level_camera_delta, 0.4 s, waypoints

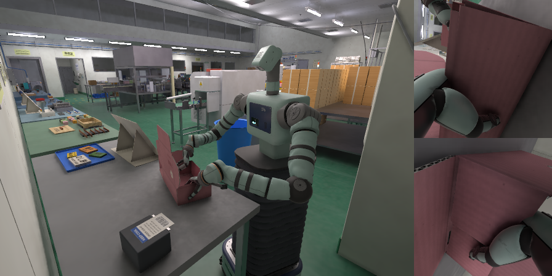R -179 493 979, -83 46 -32, 44 17 -88, 0, tips 13 34 105, 18 46 105, 3 44 105. L -86 513 766, -50 85 -17, 46 9 -88, 13, tips 14 -27 104, 20 -52 104, 5 -52 104. Base. Camera 545, 0 31 95, 100 1 0

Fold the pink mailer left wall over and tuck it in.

R498508500498499504501t502513495i499494498m501497499 L500510498491503497488t502468483i497517492m499508496 B500500499
